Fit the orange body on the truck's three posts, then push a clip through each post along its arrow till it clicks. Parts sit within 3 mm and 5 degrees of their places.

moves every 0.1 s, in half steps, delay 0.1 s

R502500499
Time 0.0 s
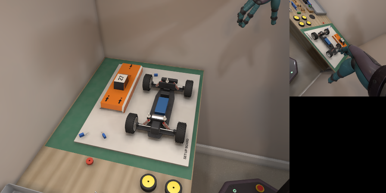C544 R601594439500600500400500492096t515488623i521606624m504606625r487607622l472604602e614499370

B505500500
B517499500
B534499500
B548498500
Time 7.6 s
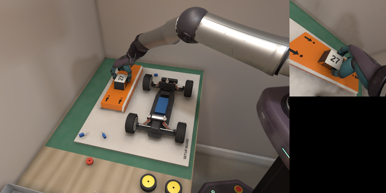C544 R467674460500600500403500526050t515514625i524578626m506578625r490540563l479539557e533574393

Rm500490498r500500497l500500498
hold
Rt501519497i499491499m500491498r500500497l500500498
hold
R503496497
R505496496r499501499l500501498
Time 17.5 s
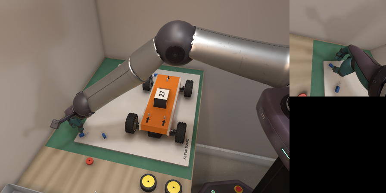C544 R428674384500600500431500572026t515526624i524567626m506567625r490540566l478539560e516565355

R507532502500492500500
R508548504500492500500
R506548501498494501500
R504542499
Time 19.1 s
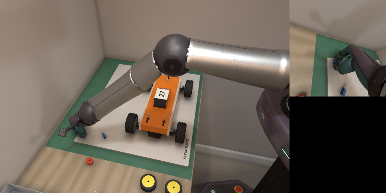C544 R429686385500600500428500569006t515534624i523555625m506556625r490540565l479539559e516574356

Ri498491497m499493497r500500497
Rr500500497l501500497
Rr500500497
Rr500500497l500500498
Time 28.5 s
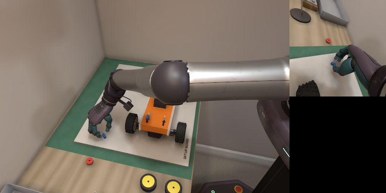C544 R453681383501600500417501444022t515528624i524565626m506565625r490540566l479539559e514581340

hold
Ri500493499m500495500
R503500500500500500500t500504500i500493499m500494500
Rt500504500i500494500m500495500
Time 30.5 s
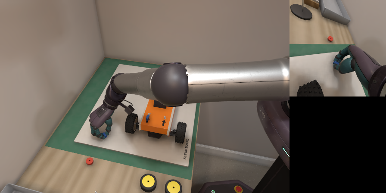C544 R453683383500600500417500444005t515536624i523556625m506556625r490541557l479541552e514582340

R557438488500514500500r500501499e502438452
R568436486500524500500e508426443
R580434484498534501500e512422439
R587434484498540501500e518420437
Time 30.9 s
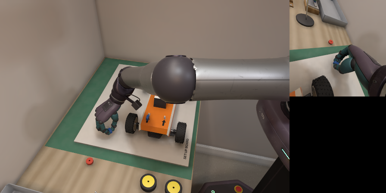C544 R463672381500600500412500452005t515536624i523556625m506556625r490542556l478542551e515568330

R596436482498544501500e524420434
R604438483500546500500
R614440482500548500500
R623444483501552502500
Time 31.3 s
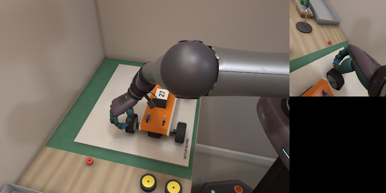C544 R477663378498600500404498474005t515536624i523556625m506556625r490542556l478542551e518558321

R634456487500554503500e537440447
R637474492498554501500e529462456
R621504503500550500500
R594530512500542500500t500515494r500501500
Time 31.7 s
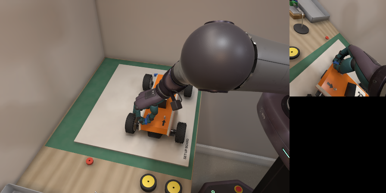C544 R499654376497600500400496505005t515536624i523556625m506556625r490542556l478542551e525546312

R559544516500530500500
R531544516500518500500
R513528513
R505514506500504500500
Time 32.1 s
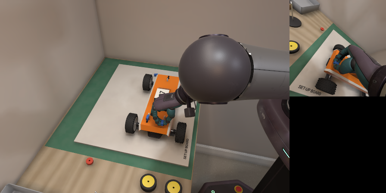C544 R512661378497600501404496527005t515536624i523555625m506556625r490543556l478542551e522553311

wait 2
R503500500
hold
R503502503
R502504506498500501500
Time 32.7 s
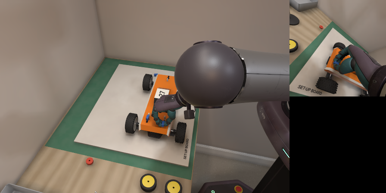C544 R512662378496600501404496528005t515536624i523555625m506556625r490543556l478542551e522554312

R502504509
R503502510
R505500509
R505498509
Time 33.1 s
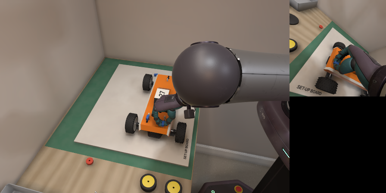C544 R512663380496600501404496528005t515536624i523555625m506556625r490543556l478542551e521555313

hold
hold
hold
hold
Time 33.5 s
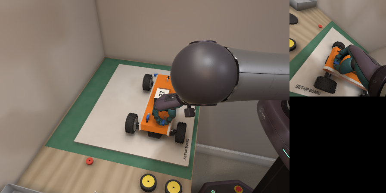C544 R513663380496600501404496528005t515536624i523555625m506556625r490543556l478542551e521555314

R503500507
R506500513
R507500518
R507498518
R506498513
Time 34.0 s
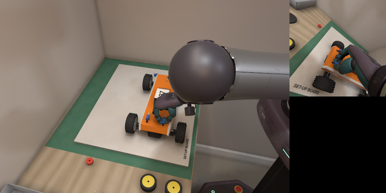C544 R513663382496600501404496528005t515536624i523555625m506556625r490543556l478542551e520555315

R504498512
hold
R505500509
R504500505
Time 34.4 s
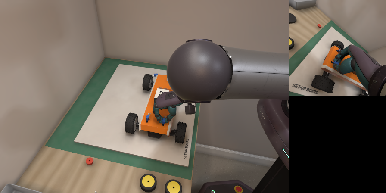C544 R513663383496600500404496527005t516536624i523555625m507556625r490543556l478542551e520556317

R502500499
R501500494
R499500493
hold
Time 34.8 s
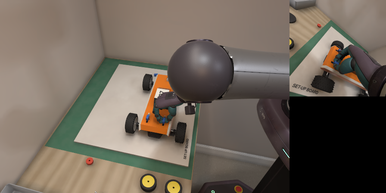C544 R513663383496600501404496528005t515536624i523555625m506556625r490543556l478542551e520555316

R501500494
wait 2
R502500499t501508498i500496499m499496499
R503500500t501500500i501500500m500499500
Rt500498500i500502500m500502500
R503498500t500500499i499500500m500500499
R502482506t500498500i499502500m500502500
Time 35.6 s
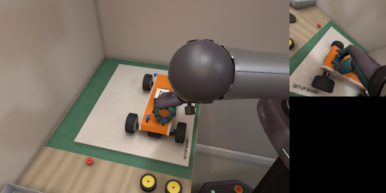C544 R513663383496600501404496528008t514534624i524557626m506557626r490543556l478542551e520555316

R501462514500502500500t500496500i500504500m500504500
R501442540500508500500t500491500i500511499m500510499r500498503l500499501
R500432570500514500500t501494501i501509500m500508500r500499503l500498505
R498436607500526500500m500505500r500498506l500499504
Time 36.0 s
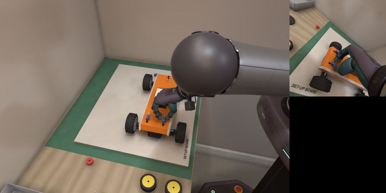C544 R513658385496600501404496529018t514530624i523562625m506562625r490543557l478541551e521551317

R499446632500536500500l500499503
R498464648499542498500l501500502
R498478653500544497500r500500502
R496492655500544497500r500500502l500500502
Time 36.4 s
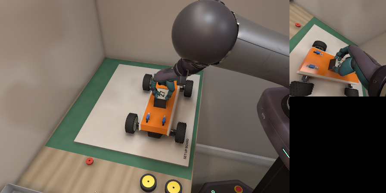C544 R512648405497600501411497546026t515526625i524568626m506567625r490541562l478539556e522544329

R497502656502544499500r500500502l500500502
R499512655502544499500r500500502
R499520652500544500500l501500501
R497526649500544500500
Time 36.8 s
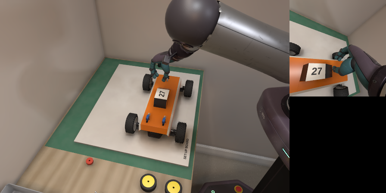C544 R511648436499600501429498570026t515526625i524568626m506567625r490541565l478540558e520548350

R497532643500544500500l500500501e504550594
R497538631502540499500e505556586
R497542618502536499500e507560579
R496544601500532500500e510558569
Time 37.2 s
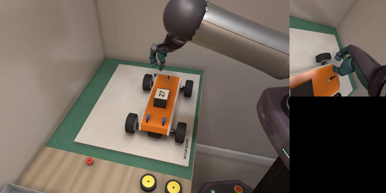C544 R511654460500600501449499586026t515526625i524568626m506567625r490541566l478540559e521557366

R498548587500530500500e511562561
R499552572500528500500e509566549
R499552562500524500500e507574541
R499552550500522500500e507570531
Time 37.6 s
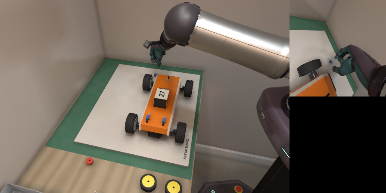C544 R510661474500600500463500593026t515526625i524568626m506567625r490541566l478540559e522565374

R500552536500518500500e506566523
R500548523501514502500e505554516
R502542512501510502500
R501526504
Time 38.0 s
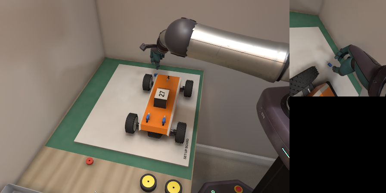C544 R510671482500600500474500597026t515526625i524568626m506567625r490541566l478540559e524576379

R502512499
hold
hold
hold
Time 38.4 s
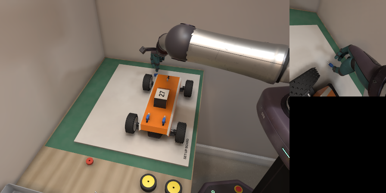C544 R510674483500600500476500597026t515526625i524568626m506567625r490541566l478540559e524579380

hold
R502496496
hold
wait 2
R503508500500518500500t500502500i500499500
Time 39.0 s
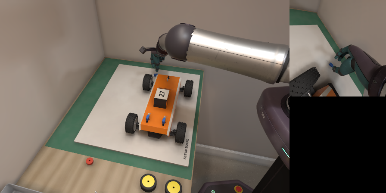C544 R510674483500600500476500597026t515526625i524568626m506567625r490541566l478540559e524579379

R506518501500532500500t500507498i500496499m500497499l501500499
R504532499502538499500t500502500i500499500m500499500l501500500
R506538501502532499500t500506498i500497499m500497499
R503540500500520500500t501510497i499495498m500496498r500500497l500500497
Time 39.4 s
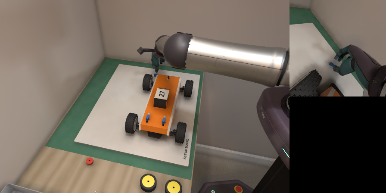C544 R510677483500600500490500600020t515531624i524565625m506566625r490541566l479540559e523586377

R503538500t500498500i500499500m500499500r500500501l500499500
R503530500i500502501
R503522497t499498502i501499501m500498501r500500502l500500502
Rt500502501i500496500m500497501
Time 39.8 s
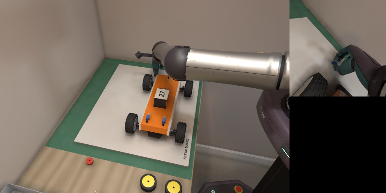C544 R510684483500600500499500600017t515532623i523564625m506564624r490540566l479539559e524594376

Rt500504500m500496500
R502498499t500505500i500496500m500496500
Ri500496500m500495500
Rt500504500i500496500m500496500
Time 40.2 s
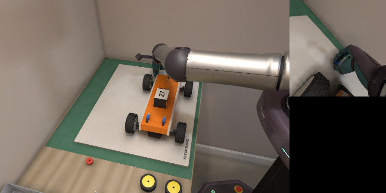C544 R510686483500600500499500600009t515535624i524559625m506559625r490541566l479539560e524595376

Rt500501500i499500500m500500499
Rt501508497i499498499m500498498r500500499l500500499
Rt501514495i499495498m500495497r500500497l500500497
Rt502517494i499492497m500492497l501500497
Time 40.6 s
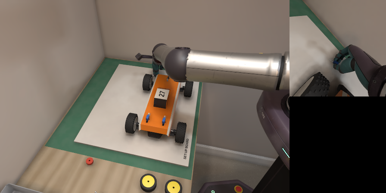C544 R510685483500600500499500600008t515536624i523558625m506558625r490541566l479539559e524595376

Rt501515495r500500497
Ri499491497m499492497r500500497l501501498
Rl500500498
Rt501515494r500500497l500500498
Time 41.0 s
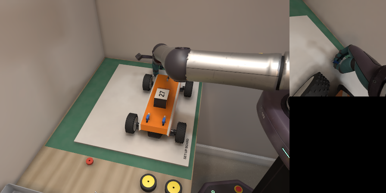C544 R510686483500600500499500600005t515538624i524558625m507558625r490540562l479540556e524595376

Ri498493497r500500497l500500498
hold
Rr500501497l500501498
R502490499
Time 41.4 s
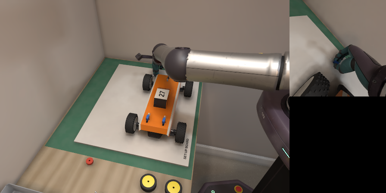C544 R510686483500600500499500600005t515538624i523558625m506558625r491540559l479540553e524595376

R503480497500496500500e496486495
R502470496501490502500r499501499l500501499e493474498
R503464495503484500500e493458501
R503460495503478500500e496438508
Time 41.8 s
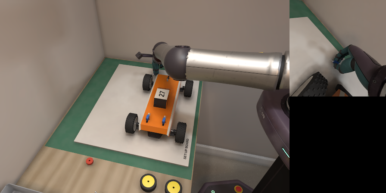C544 R510682483500600500496500600005t515538624i523558625m506558625r490542557l478541552e523591376

R507458492500474500500r500501499e501426514
R508458491500470500500e505424519
R510458490500470500500e510424522
R510458487500468500500e512428518
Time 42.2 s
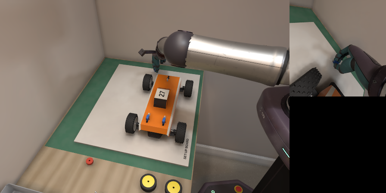C544 R511676482500600501480499598005t515538624i523558625m506558625r490543556l478542551e524578379

R512458486500468500500
R512458483501468502500
R513458482501468502500
R516460479500466500500
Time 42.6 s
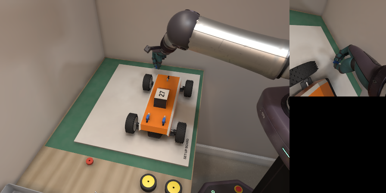C544 R512669480499600501462499593005t515538624i523558625m506558625r490543556l478541551e526567381

R517458476500464500500
R522456470500458500500
R524454463501454502500
R531456452501448502500e509464498
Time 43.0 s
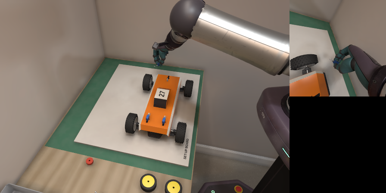C544 R515663476499600501445499584005t515538624i523558625m506558625r490543556l478541551e527562381

R534460444500444503500
R537472434500440503500
R538484429500438503500
R534508431498440501500
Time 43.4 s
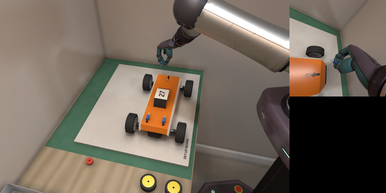C544 R521655466497600501419497558005t515538624i523558625m506558625r490543556l478541551e529555382

R525526439498444501500
R516538453498456501500e502528519
R508536468498470501500
R503526482498484501500
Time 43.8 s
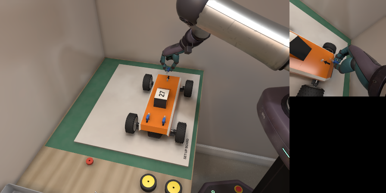C544 R525660456496600500405496530005t515538624i523558625m506558625r490543556l478541551e530558385

hold
R502502496500498500500
hold
hold
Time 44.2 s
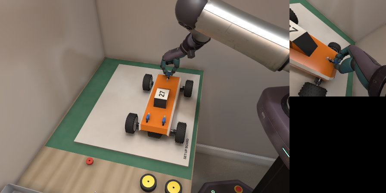C544 R525662455496600499403496526005t515538624i523558625m506558625r490543556l478541551e530559386

R502500496500496500500
R501504494501494502500
R500504490501494502500
R500500490
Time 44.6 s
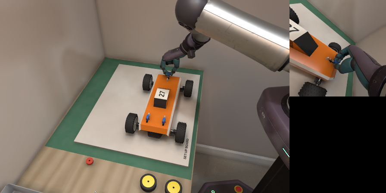C544 R524662454496600500403496524005t515538624i523558625m506558625r490543556l478541551e530559386

R500498490
R500498490
R501498492
hold
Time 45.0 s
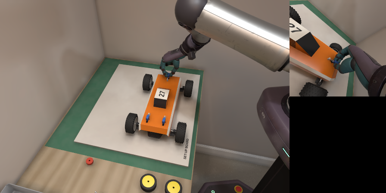C544 R524663453496600500403496523005t515538624i523558625m506558625r490543556l478541551e530559385

hold
hold
R502498493t501514495m499492496
R500498487
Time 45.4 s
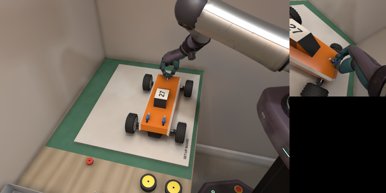C544 R524663452496600500403496523005t515538624i523558625m506558625r490543556l478541551e530559385

R498498481
R498498481
R499498486
R500498487
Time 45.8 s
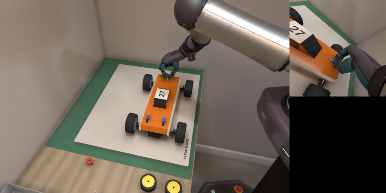C544 R523663450496600500403496523005t515538624i523558625m505557625r490543556l478541551e529558383

R498500488
hold
R501498494
R503498500
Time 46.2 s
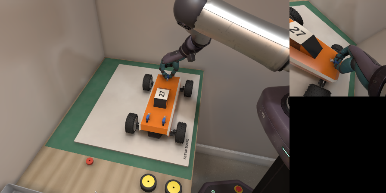C544 R523663450496600501403496523005t514538624i523558625m505557624r490543556l478541551e529557383

R505498503
R505498506
hold
hold
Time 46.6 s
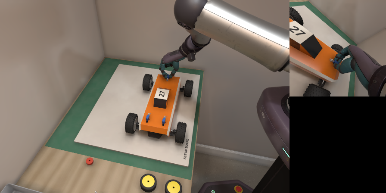C544 R523663450496600500403496522005t515538624i523558625m505557625r490543556l478541551e529558384

R504498502
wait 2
R503498500t500507498i500496499m500496499
R503498497t499500500i500499500m500499500
R502498496t500498500i500502500m500502500
R503496497t500496500i500504500m500504500
R503486497t500493500i500506500m500506500r500499502l500499501
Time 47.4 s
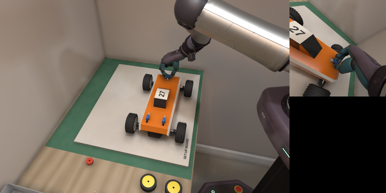C544 R523663450496600500403496523008t515536624i524559625m505559625r490543556l478541551e529558384

R502470499t500497500i500502500m500502500r500498503l500499504
R500446497t500487500i500512500m500512500r500498506l500499503e499472483
R500422497t500483500i500515500m501516500r500499504l501498503
R502404496l501498503
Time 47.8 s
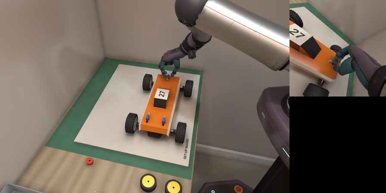C544 R523659451496600500403496523021t515529624i524566625m505565625r490541560l478540554e529555383

R502394499i500507500r500500502l501499503
R502400499r500500502e510442471
R502414499r500500502l500500502e508456475
R504438499r500500502
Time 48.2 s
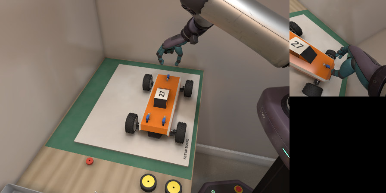C544 R523640450496600500403496523050t515514624i524579625m506579625r490540563l479539558e531543376

R502456499r500500502
R502476499r500500502l500501501
R502488499
hold
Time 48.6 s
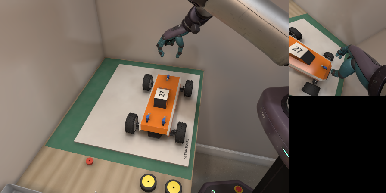C544 R523633450496600500403496523050t515514624i524579625m506579625r490540566l479539559e532540374

hold
hold
hold
hold
